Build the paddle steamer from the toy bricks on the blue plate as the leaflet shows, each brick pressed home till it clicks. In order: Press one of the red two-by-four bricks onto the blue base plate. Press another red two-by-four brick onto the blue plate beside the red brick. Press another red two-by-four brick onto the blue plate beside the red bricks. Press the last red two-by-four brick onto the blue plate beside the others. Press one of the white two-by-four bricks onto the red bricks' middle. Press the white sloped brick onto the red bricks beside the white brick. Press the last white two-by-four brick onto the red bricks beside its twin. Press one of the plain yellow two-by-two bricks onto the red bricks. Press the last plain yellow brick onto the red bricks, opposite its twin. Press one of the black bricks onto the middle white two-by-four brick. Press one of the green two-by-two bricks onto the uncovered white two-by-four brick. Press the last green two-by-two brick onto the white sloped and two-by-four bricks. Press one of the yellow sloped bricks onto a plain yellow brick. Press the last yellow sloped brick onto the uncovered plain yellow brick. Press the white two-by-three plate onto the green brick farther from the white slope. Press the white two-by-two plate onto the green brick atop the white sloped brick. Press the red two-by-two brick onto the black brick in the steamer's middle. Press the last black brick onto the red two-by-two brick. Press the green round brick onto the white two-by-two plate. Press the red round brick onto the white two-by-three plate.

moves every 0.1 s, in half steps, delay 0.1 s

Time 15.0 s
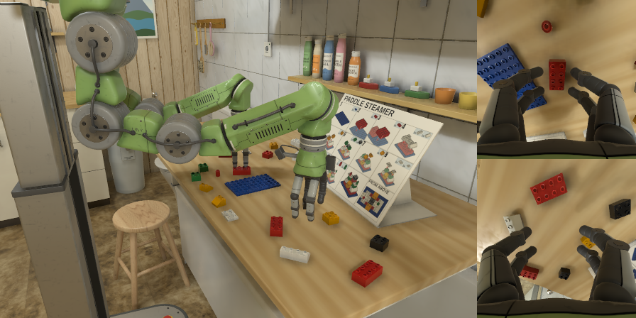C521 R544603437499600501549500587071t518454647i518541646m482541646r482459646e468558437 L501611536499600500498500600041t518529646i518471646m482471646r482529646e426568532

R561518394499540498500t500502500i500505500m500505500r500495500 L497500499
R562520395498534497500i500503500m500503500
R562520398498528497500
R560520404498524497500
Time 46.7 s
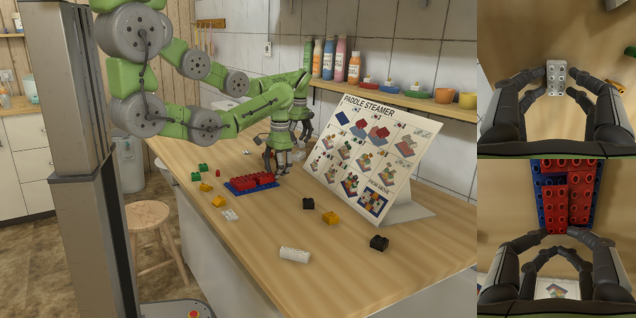C521 R532616517499600499458501591025t518481646i518521645m482506646r482497646e474560468 L563617609500600500410500456034t519525647i518475646m482474647r482524647e494550573

Rt500508497i500487496m500488494r500513494 Lt499495500i500505500r500494500
Rt500499500i500500501m500501500r500499500 Lt499499500i500501500m500502500r500497499
Ri500501500 Lt500487495i500519493m500519493r500480492
Rt500499500i500502500m500501500r500498500 Lt500475488i500535482m500536481r500464480
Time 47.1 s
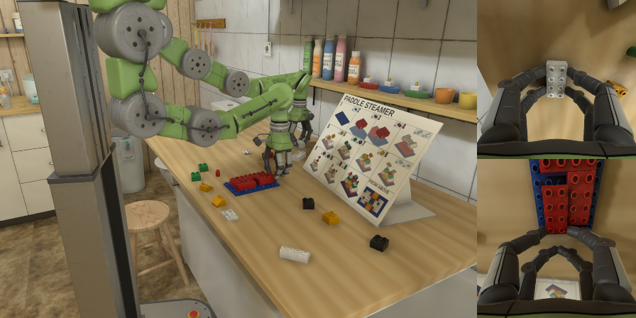C521 R532616518499600499458501591027t518479646i518522646m482508646r482496646e474560468 L563618609500600500410500456029t518522647i518477647m482476647r482521648e495549573

Rt500499499i500502499m500501499r500499499 Lt500467482i500545472m500546471r500455471
R498498497t500495500i500505500m500506500r500494500 Li500544474m500545473r500456472
R498498497t500490500i500509500m500515500r500485500
Rt500492501i500507501m500517501r500480501 Lt500470484
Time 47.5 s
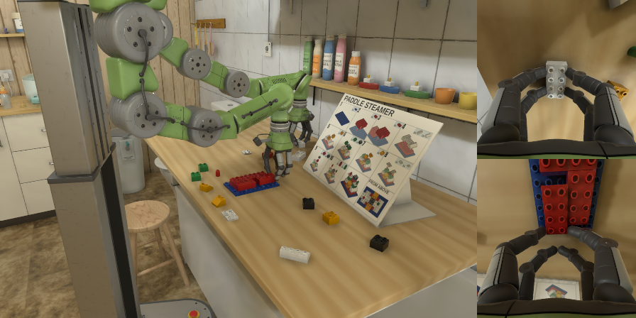C521 R532616518499600499458501591033t518476646i518525646m482510646r482493646e474560468 L563618609500600500410500456025t518520646i518479646m482478646r482519646e495549573

Rt500497501i500503501 Lr500457473
Rt500502500i500499500
Rt500504500i500497500
Ri500496500
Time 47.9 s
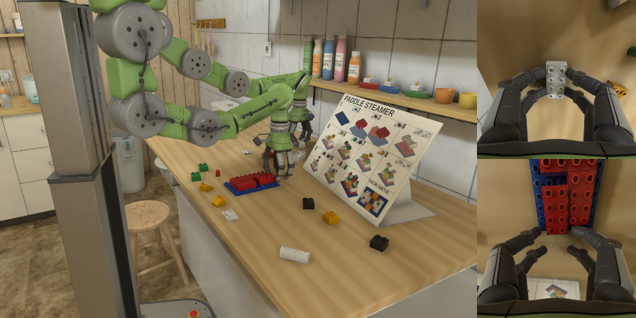C521 R532616518499600499458501591045t518470647i518531647m482526647r482474647e474560468 L563618609500600500410500456025t518520646i518479646m482478646r482519646e495549573

hold
R499498498
R505498501
R512498505t500502500i500498500m500497500r500504500
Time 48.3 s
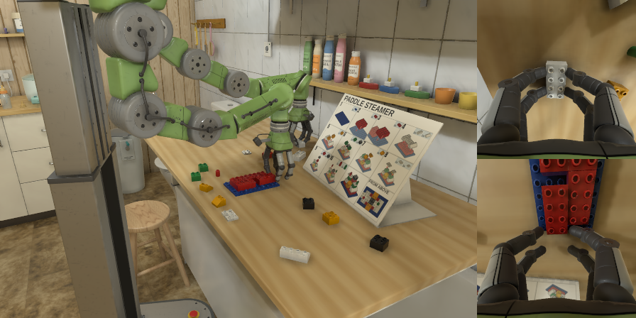C521 R532616518499600499458501591039t518473646i518528646m482527647r482473647e474560468 L563618609500600500410500456025t518520646i518479646m482478646r482519646e495549573

R515500505t500508500i500492500m500491500r500509500
R515500505t500512500i500488500m500488500r500513500
Rt500512500i500488500m500488500r500511500
Rt500505500i500495500m500494500r500506500
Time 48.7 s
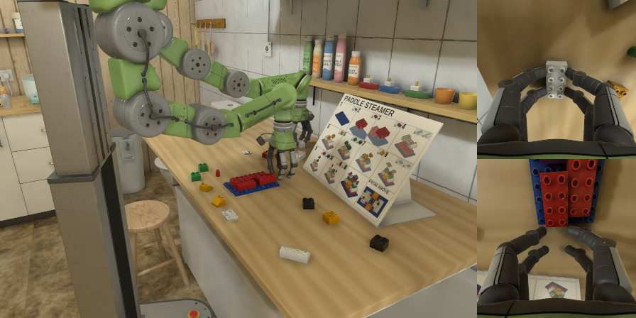C521 R535616519499600499458501591025t518480646i518521647m482520647r482481647e477559470 L563618609500600500410500456025t518520646i518479646m482478646r482519646e495549573

Rt500504500i500495500m500496500r500504500
Rt500503499i500495498m500494498r500506498
Rt500510496i500486494m500485493r500515493
Rt500501500i500498500m500497499r500503499
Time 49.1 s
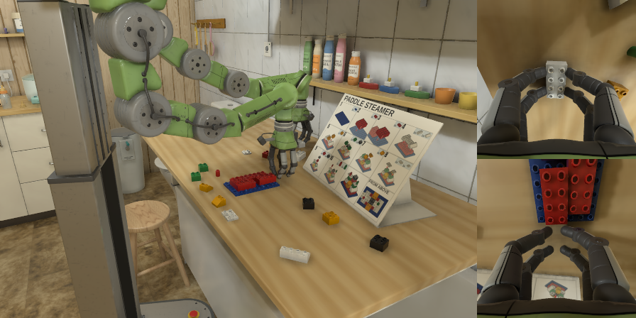C521 R535616519499600499458501591010t518488646i518513646m482512647r482488647e477559470 L563618609500600500410500456025t518520646i518479646m482478646r482519646e494550573

R493500495i500502502m500504502r500496502
R484498493t500496502
R482498492
R482498492
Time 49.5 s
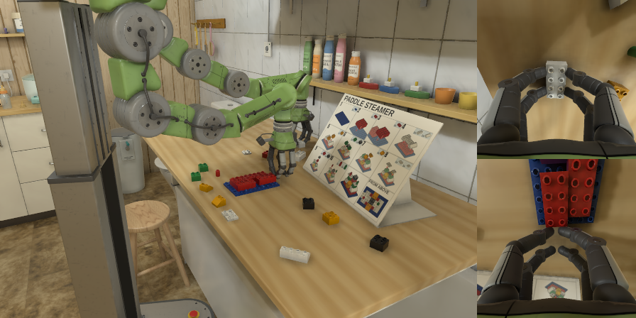C521 R534616519499600499458501591006t518489646i518511646m482511646r482490646e476559470 L563618609500600500410500456025t518520646i518479646m482478646r482519646e495549573

R485498495r500499500
R488498495
R496492498
R499486498
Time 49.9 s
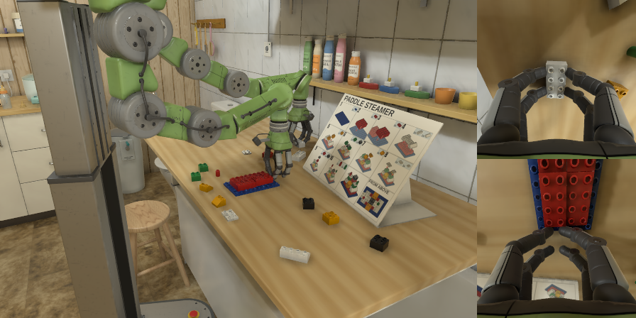C521 R531616518499600499458501591007t518488646i518511646m482512647r482488647e473560468 L563618609500600500410500456025t518520646i518479646m482478646r482519646e495549573

R502480499
R495476496
R470478483
R439482470502498499500
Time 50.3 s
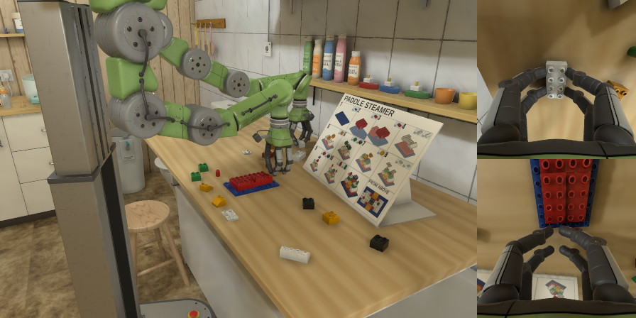C521 R531612518499600499458501591007t518488646i518511646m482512647r482488647e474559468 L563618609500600500410500456025t518520646i518479646m482478646r482519646e495549573

R432490465
R441498469501498502500
R467506482
R487510494
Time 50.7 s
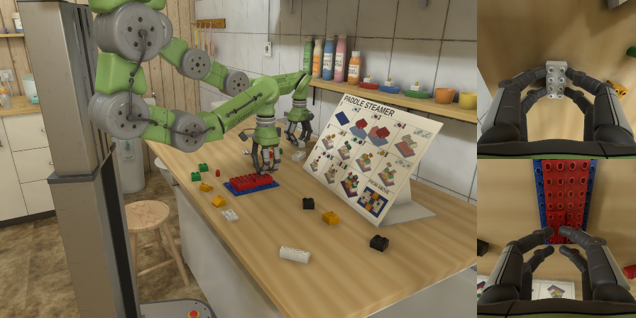C521 R520610512500600500457500590007t518488646i518511646m482512647r482488647e464561461 L563618609500600500410500456025t518520646i518479646m482478646r482519646e495549573

R499512498 Li499544473m499544473r499457474
R499512498
R496512498 L499498498
R495516496
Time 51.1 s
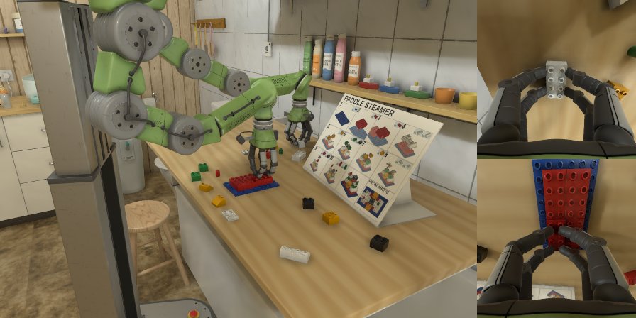C521 R519612511499600500456500590007t518488646i518511646m482512647r482489646e463562460 L563618609500600500410500456025t518520646i518479646m482478646r482519646e495549573

R495520496
R497524495i500501501 L501500497
R497526495i500502501m500501500r500499501 L502500499
R497528495 L502500499
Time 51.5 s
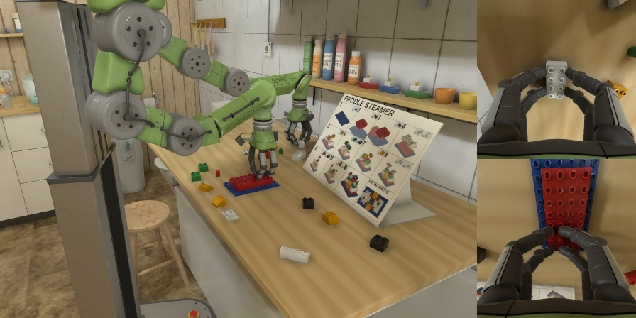C521 R519613512500600500457499590007t518488646i518511645m482511646r482488646e463563460 L563618609500600500410500456025t518520646i518479646m482478646r482519646e495549573

Ri500503502m500502501
Rr500499502
Rt500503499i500499500m500498500r500502500
Rt500507497i500493497m500492497r500508497
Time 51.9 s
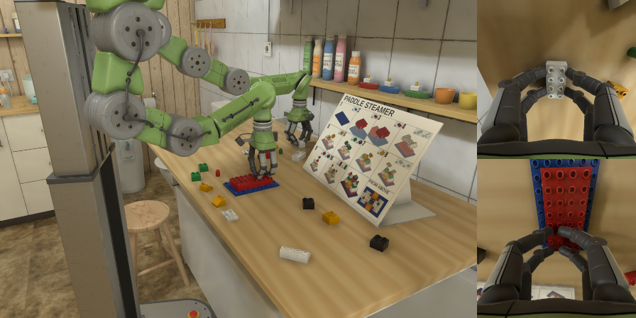C521 R518613512500600501457499590007t518488646i518510645m482511645r482488645e463563460 L563618609500600500410500456025t518520646i518479646m482478646r482519646e496548574

Rt500511496i500488495m500487495r500513495
Rt500511495m500488495
Ri500492497r500508497 L502498499
Rt500508497i500496499m500492498r500506499 L501500502
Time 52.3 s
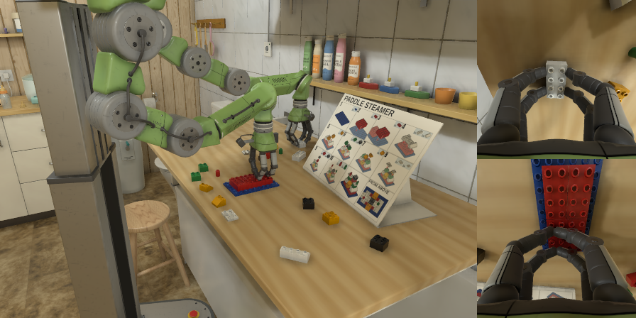C521 R519614511500600500456500590000t518491645i518503642m482506643r482495642e463563460 L564618609500600500410500456025t518520646i518479646m482478646r482519646e496548574

Rt500507497i500497499m500494498r500505499
Ri500498499r500504499
Rt500506498i500499500m500496500r500503500 Lt501470484i499544473m499544473r499457474
Rt500505498i500500501m500497500r500502500 Li499544473m499544473r499457474
R494512497 L498492497i499544473m499544473r499457474
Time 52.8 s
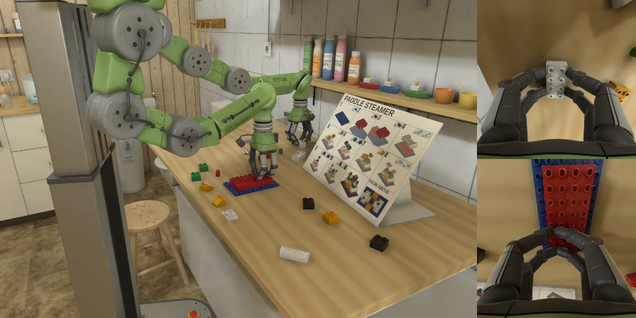C521 R519614511500600500456500590000t518491645i518503642m482506643r482495642e463563460 L564618609500600500410500456025t519520646i518479646m482478646r482519646e496547574

R494500497t500504499r500501501 L497478495500502500500i499544473m499544473r499457474
R494488497i500501500m500499501r500500501 L487462477500510500500i499544473m499544473r499457474
R494482497t500503499i500502500m500499500r500499501 L469450449500524500500i499544473m499544473r499457474
R498480485t500501500i500502501m500499501 L451448418500536500500
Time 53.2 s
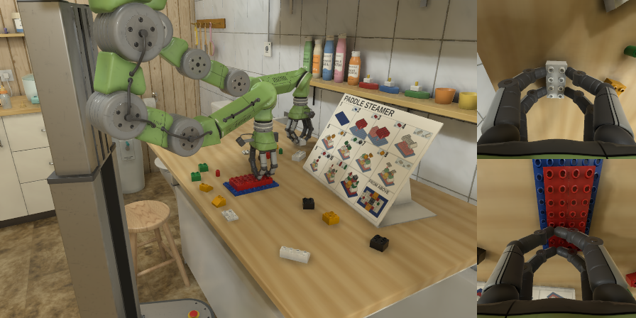C521 R519613511499600500456500590000t518491646i518504644m482507644r482493644e462563460 L564615608500600500409500459025t519519646i518479646m482479646r482519646e494550572

R505482465500498500500t500496501i500507503m500505502r500495502 L440456398500544500500
R514484444500496500500t500491501i500511503m500510502r500490502 L436468387499548503500
R521486424500492500500t500486501i500515502m500515502r500486502 L436476387500550504500
R526490412500488500500t500484500i500517501m500518501r500483501 L437482389499552503500
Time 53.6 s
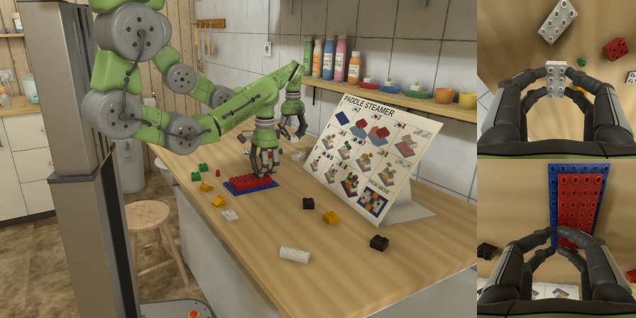C521 R520609505499600500455500589007t518488646i518511646m482511646r482489645e462561457 L552606589502600500401502487025t519519646i518479646m482479646r482519646e482563561

R525492407500484500500t500483500i500519500m500519500r500482500 L436488387498552504500
R523496404499480498500t500483500i500519500m500519500r500481500 L436492387498552504500
R521500403497474499500t500482500i500519500m500519500r500481500 L434492388499552503500
R521502403497470499500 L433494386499552503500
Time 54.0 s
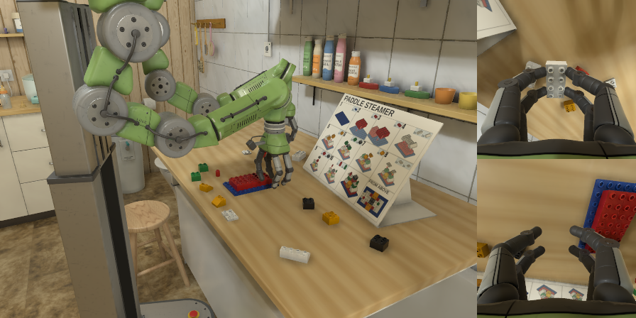C521 R525608489499600501447499585043t518470647i518529647m482529647r482471646e459560451 L541603568501600500402501519025t519519646i518479646m482479646r482519646e469567549

R519504404499468498500 L433498386499552503500
R516504403499468498500t500498500 L436502387499552503500
R512506401499466498500 L436506387499552503500
R511506402499466498500 L435510390498552504500
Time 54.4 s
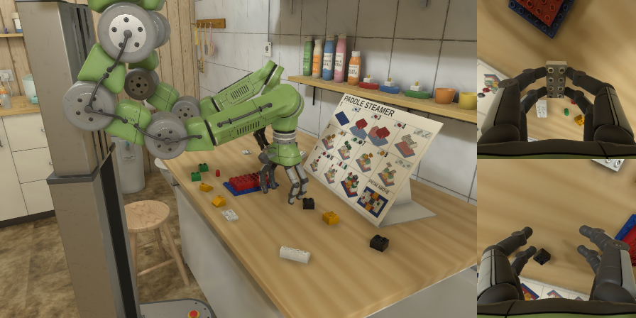C521 R530608466499600501428499569073t518455647i518544647m482544647r482456646e457559446 L526602542501600501418501558025t519519646i518479646m482479646r482519646e454568541

R509506403497468499500 L437514393498552504500
R506504402497472499500 L443518404499546503500
R502506402499476498500 L452522419498538501500
R500508408499480498500e504508486 L465522442498526501500
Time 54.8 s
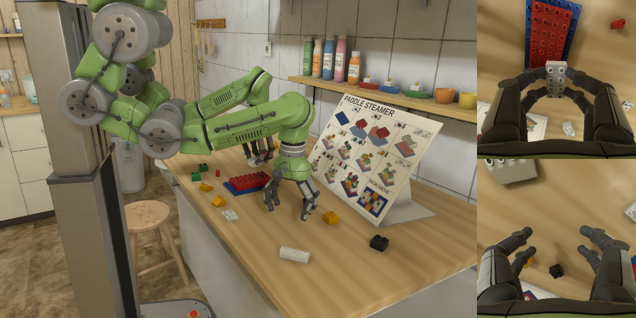C521 R533610445499600501414499551074t518455647i518544647m482545647r482456646e456557443 L514604520500600501444500583025t519519646i518479646m482479646r482519646e445569538

R501508417497484499500 L478522466498516501500
R500506431497490499500 L489518485
R501504444497494499500
R499506462
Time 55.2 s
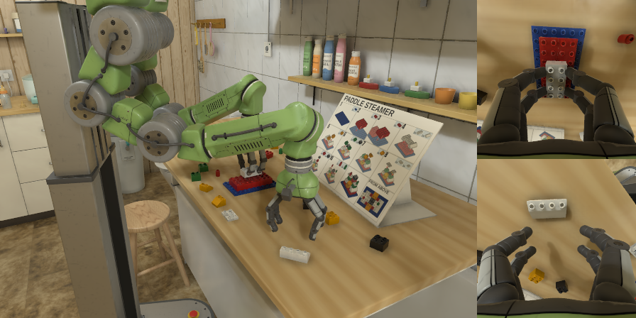C521 R533611428500600501408500540074t518455647i518544647m482545647r482455646e458558440 L509609511500600500455500589025t519519646i518479646m482479646r482519646e442573537

R498506476
R498504488
hold
R498500501500500500500
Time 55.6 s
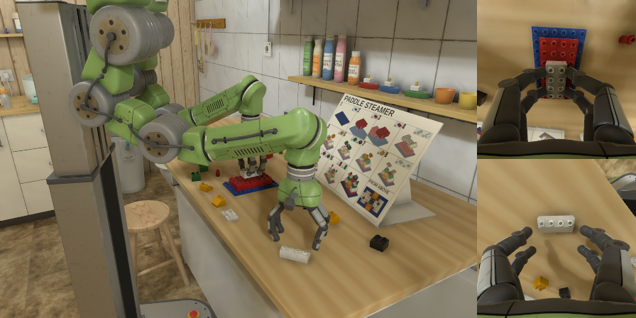C521 R533613421500600500408500539074t518455647i518544647m482545647r482455646e459558439 L509609511500600500455500589025t519519646i518479646m482479646r482519646e442573537

hold
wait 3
R498498504 L497500502
hold
R498498504 L497500502
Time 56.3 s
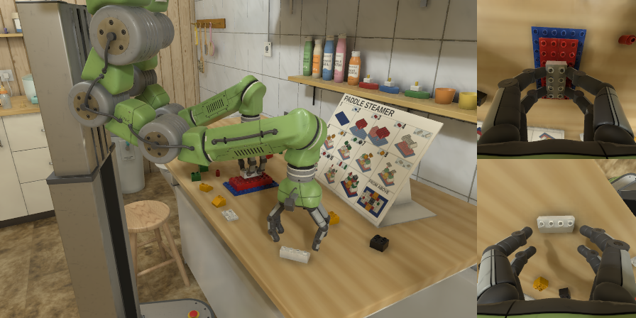C521 R533613422500600500408500539074t518455647i518544647m482545647r482455646e459558439 L509609511500600500455500589025t519519646i518479646m482479646r482519646e442573537

hold
R498498501
R498500501
R499510498 L498500501500502500500
R499520498t500503500i500498500m500498500r500503500 L497504502
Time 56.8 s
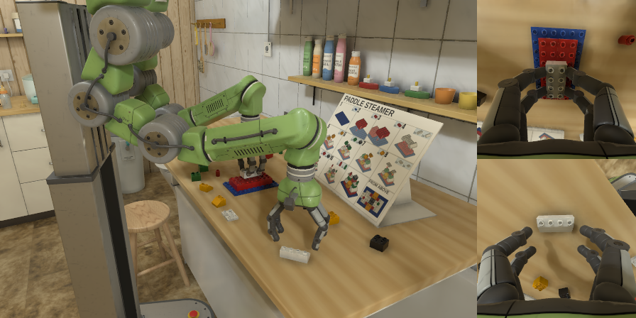C521 R533613422500600500408500539074t518455647i518544647m482545647r482455646e459558439 L509609512500600500455500589025t519519646i518479646m482479646r482519646e442573537

R497522499t500505500i500495500m500495500r500505500 L497506502500502500500
R497520502t500505500r500505500 L497506502e497498502
R498514501t500505500i500495500m500495500r500505500 L498504501e497496502
R498508501t500505500i500495500m500495500r500505500 Le498496501
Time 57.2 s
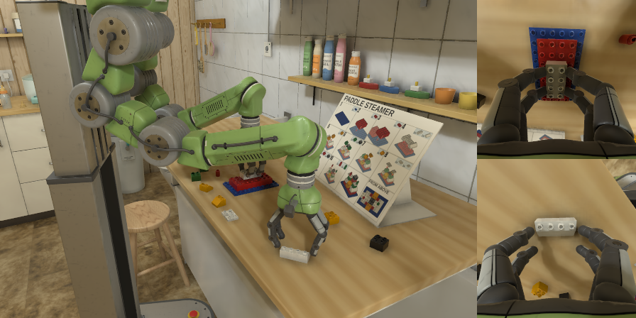C521 R533617422500600500408500539066t518459647i518541647m482541647r482459646e459560439 L509610512499600500457500590025t519519646i518479646m482479646r482519646e441573537

Rt500505500i500495500m500495500r500505500 L498504501
Rt500499500i500500499m500495500r500505500 L498504501
Rt500499500m500495500r500505500 L498504501
Rm500495500r500505500
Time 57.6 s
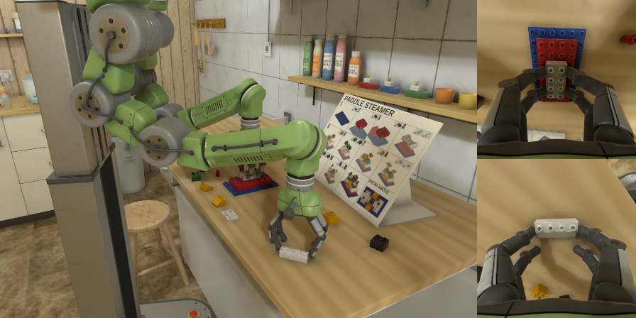C521 R533619422500600500408500539061t518462647i518539647m482536647r482465646e458560439 L509611512500600500456500590025t519519646i518479646m482479646r482519646e441573538

Rm500495500r500505500 L498504501
Ri500500501m500495500r500505500 L498506501
Rm500494500r500505500 L498508501
Rm500494500r500505500 Le492494502
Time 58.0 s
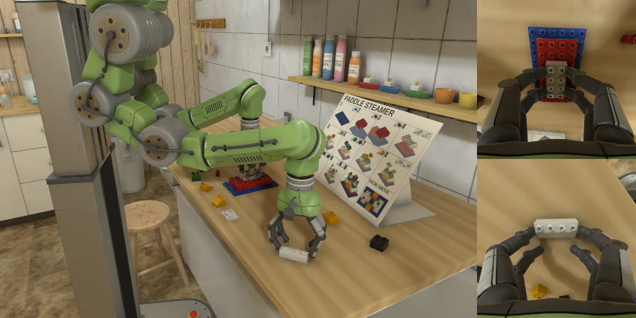C521 R533619422500600500408500539063t518461647i518539646m482531647r482469647e458560439 L509611512500600500457500590025t519519646i518479645m482479646r482519646e441573538

R500500500m500494500r500505500 L498510501
Rm500494500r500505500 L498512501
Rm500494500r500505500 L498514501
Rm500494500r500505500 Le493502504
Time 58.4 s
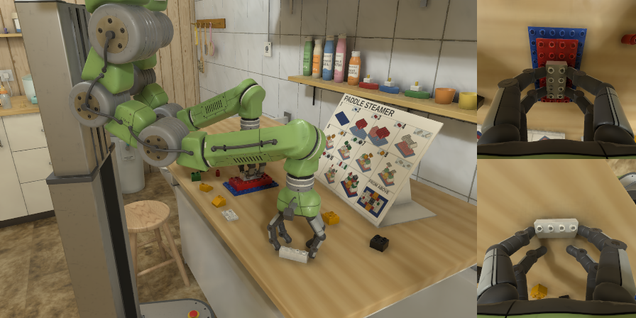C521 R533619422500600500408500539063t518461647i518540647m482524647r482476647e459560439 L509611512500600500456500590024t519520646i518479645m482479645r482519646e441573538

Rm500494500r500505500 L497516502t499469484i500543475m500543475r500456473
R503500501m500494500r500505500 L497518502
Rm500494500r500505500
Rm500494500r500505500 L498518501
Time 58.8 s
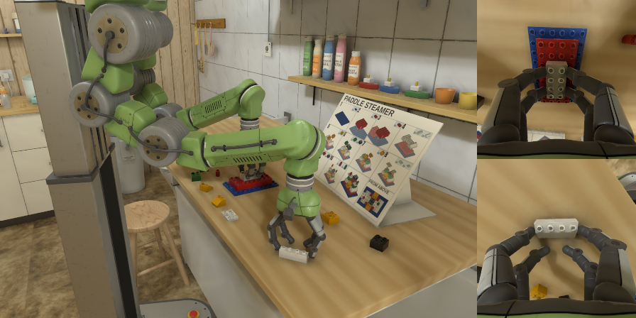C521 R533619422500600500408500539063t518461647i518540647m482517647r482482647e459560439 L509612512500600500456500590024t519520645i518479645m482479645r482519646e440573538

Rm500494500r500505500 L498518501
Rm500494500r500505500
Rm500494500r500505500 L498520501
R503502501m500494500r500505500 L498522501
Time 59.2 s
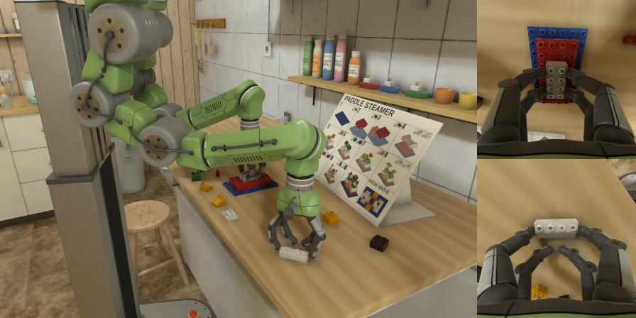C521 R533618422500600500408500539063t518461647i518540647m482510647r482487647e459560439 L509612512500600500456500590024t519520645i518479645m482479645r482519646e441573538

Rr500505500 L498524501
Rr500505500
R503500501t500507499i500491498m500490495r500508496
Rt500521496i500471493m500473484r500525485 L498526501
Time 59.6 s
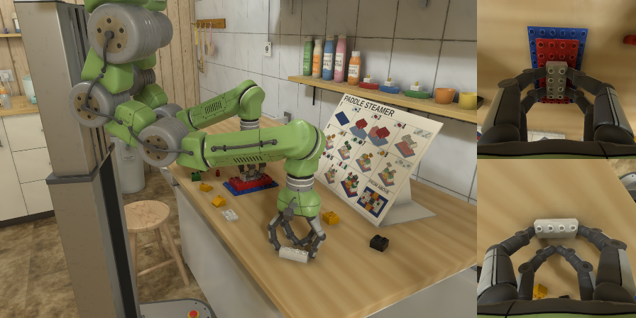C521 R533619422500600500408500539063t518461647i518540647m482506648r482492647e459560439 L509612512500600500456501590024t519520645i518479645m482479645r482519646e441573538

Rt500504499i500494499m500492496r500507497
Rt500517497i500476495m500476487r500523488
Rt500530491i500459486m500462472r500537474 L498524501501502502500
Rt500536488i500451480m500457464r500543466
R504502500t500536487i500451479m500456464r500544466
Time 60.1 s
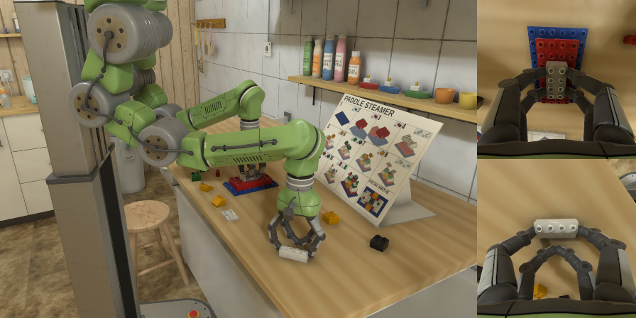C521 R533619422500600500408500539058t518463646i518537646m482504647r482493646e459561439 L509612512501600500456501590024t519520645i518479645m482479645r482519646e441573538

R508502498i500450479
hold
R504502500
hold
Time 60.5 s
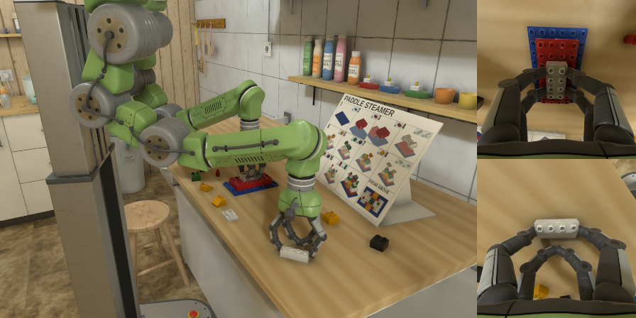C521 R534619422500600500408500539057t518465646i518537646m482503647r482494646e460561439 L509612512501600500457501590024t519520645i518479645m482479645r482519646e441573538

hold
L498512501t500478490i500532485m500533485r500467484
R503500501 L498500501t500493498i500510497m500510497r500489497
R501494511 L498500501t500501500i500500501m500500501r500500501
